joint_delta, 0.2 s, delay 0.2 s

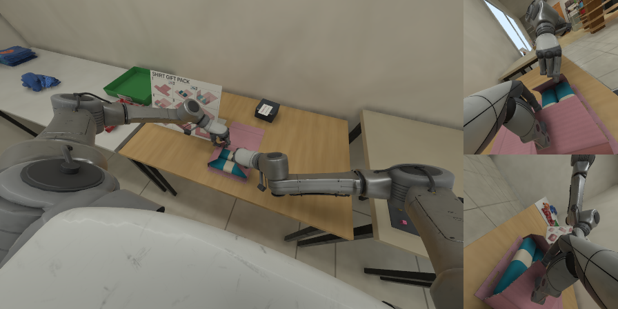R joints 59 30 -99 112 1 -39 42, 478 119 92, 40 14 -91, 4 99 17, 4, tips 17 32 121, 19 56 126, 7 49 67, -11 47 60. L joints 43 66 -73 88 -48 40 98, 533 230 90, -3 -17 -98, -20 97 -16, 3, tips 17 -33 120, 20 -56 125, 7 -48 68, -11 -47 60. Torso joints 819. Base. Head 21 56. Camera 122 27 705, 52 20 -83, 36 -93 0

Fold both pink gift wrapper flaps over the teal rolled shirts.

R484509508470484604473510t498491501i498509499m500500503r500498503 L456505527529513426497511t498510502i500490499m500500503r500501503 B500500500
